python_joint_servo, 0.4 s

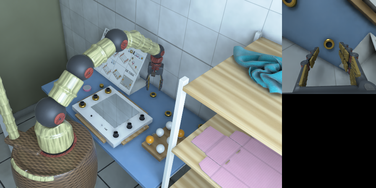R joints 16 54 17 58 0 51 -29, 767 -209 73, 1 0 -100, -22 97 0, 64. Torso joints 296. Base. Camera -645 -665 1307, 70 27 -66, 40 -92 5
arm.servo_j([0.280, 0.934, 0.292, 1.006, 0.006, 0.894, -0.510])
arm.gripper.move(0.064)
torso.move(0.296)
base.move(0.000, 0.000, 0.000)

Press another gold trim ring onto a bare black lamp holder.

arm.servo_j([0.280, 0.966, 0.299, 0.991, 0.007, 0.870, -0.511])
